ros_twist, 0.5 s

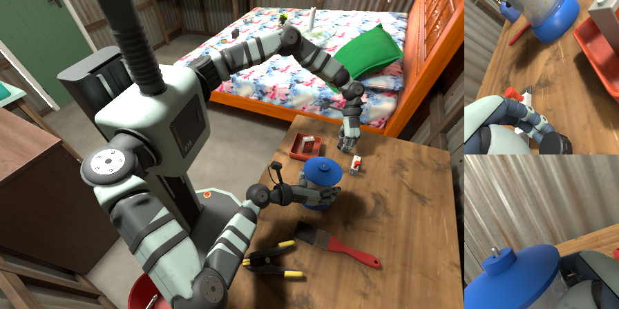R 502 51 859, 36 90 -26, 93 -37 0, 81, tips 13 -20 99, 18 91 104, 3 82 105, -11 82 102. L 574 306 778, -1 0 -100, -34 94 0, 26, tips 13 -18 104, 20 -57 105, 5 -57 105, -8 -34 55. Base. Camera 433 -351 1398, -31 59 -75, 93 36 -10

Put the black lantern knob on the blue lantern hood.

right_twist: {linear: {x: 0.000, y: 0.001, z: -0.005}, angular: {x: 0.00, y: 0.00, z: 0.00}}
right_gripper: {position: 0.069}
right_thumb: {thumb_x: 0.000, thumb_y: 0.069, thumb_z: 0.014}
right_index: {index_x: -0.001, index_y: -0.033, index_z: 0.006}
right_middle: {middle_x: 0.000, middle_y: -0.009, middle_z: 0.000}
right_ring: {ring_x: -0.001, ring_y: -0.005, ring_z: 0.001}
left_twist: {linear: {x: -0.008, y: -0.023, z: 0.059}, angular: {x: 0.01, y: 0.00, z: 0.12}}
left_gripper: {position: 0.009}
left_thumb: {thumb_x: 0.003, thumb_y: -0.028, thumb_z: -0.012}
left_index: {index_x: -0.002, index_y: 0.017, index_z: -0.005}
left_middle: {middle_x: 0.000, middle_y: 0.016, middle_z: -0.007}
left_ring: {ring_x: 0.000, ring_y: 0.000, ring_z: -0.005}
cmd_vel: {linear: {x: 0.000, y: 0.000}, angular: {z: 0.000}}
